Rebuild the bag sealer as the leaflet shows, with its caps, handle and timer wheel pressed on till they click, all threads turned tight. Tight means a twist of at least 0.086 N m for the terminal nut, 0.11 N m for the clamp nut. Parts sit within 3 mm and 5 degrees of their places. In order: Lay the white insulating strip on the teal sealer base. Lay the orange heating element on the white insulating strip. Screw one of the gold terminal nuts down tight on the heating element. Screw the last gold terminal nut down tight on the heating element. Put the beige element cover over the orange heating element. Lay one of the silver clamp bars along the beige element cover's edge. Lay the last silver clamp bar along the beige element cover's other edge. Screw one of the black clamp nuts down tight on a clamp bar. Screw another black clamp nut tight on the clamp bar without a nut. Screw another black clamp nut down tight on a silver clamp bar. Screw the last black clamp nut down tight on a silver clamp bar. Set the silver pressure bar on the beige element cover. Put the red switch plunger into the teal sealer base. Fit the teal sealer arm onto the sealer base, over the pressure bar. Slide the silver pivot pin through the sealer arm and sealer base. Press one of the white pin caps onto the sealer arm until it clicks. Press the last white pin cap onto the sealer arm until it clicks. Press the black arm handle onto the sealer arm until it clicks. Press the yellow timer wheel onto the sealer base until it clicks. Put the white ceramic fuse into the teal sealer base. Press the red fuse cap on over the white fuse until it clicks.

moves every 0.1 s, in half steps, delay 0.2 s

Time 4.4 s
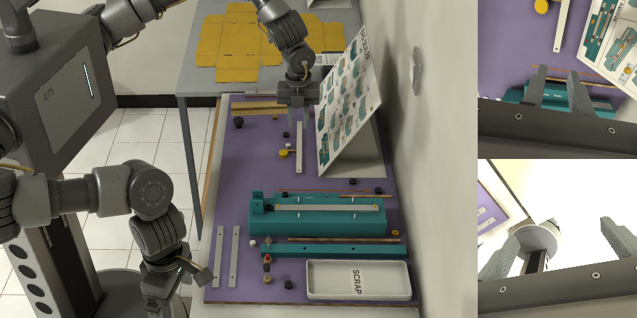C540 R459728417500600500470500405109e402641400 L526746575501600495599498488028e487647618

R572538589500432503460 L428500520507514502500
R574540595498428501460e593510583 L451500516504508502500
R577540595497428503462e590510594 L475500508503504500500
R577542595497426503500e585516601
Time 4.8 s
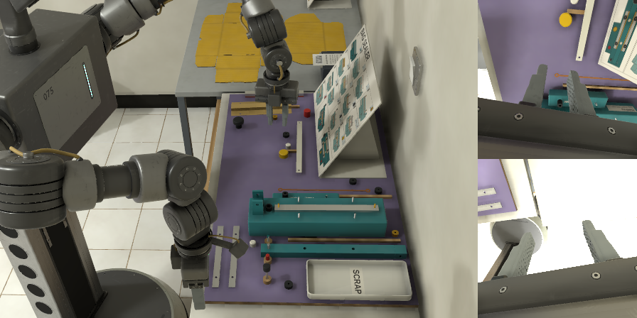C540 R471735432498600499511500401059e416643409 L512746579501600499598499479028e484643624

R574540589498430501500
R567536580498436501500e562534587
R550526560499454498500e544532563
R530516538499470498500
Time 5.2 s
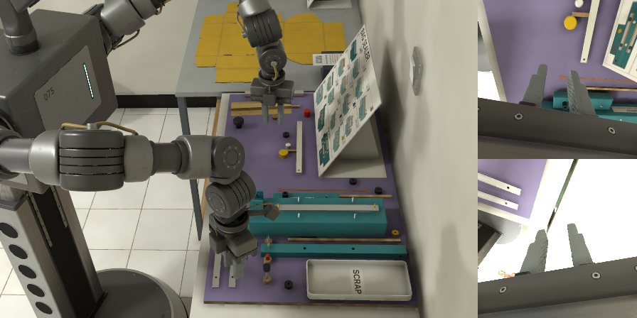C540 R487743450497600496558499419028e434647430 L510746580501600500597499478028e484642625

R513506515499486498500
hold
R500500500
hold
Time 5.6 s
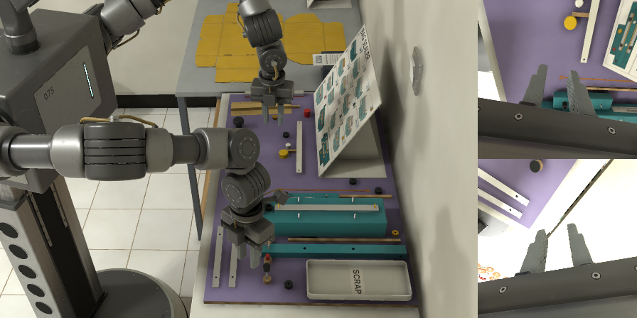C540 R493746458498600495573498431028e441651440 L510746580500600500597500478028e484642625

hold
B500500502
B500500507
B500500515
B500500523
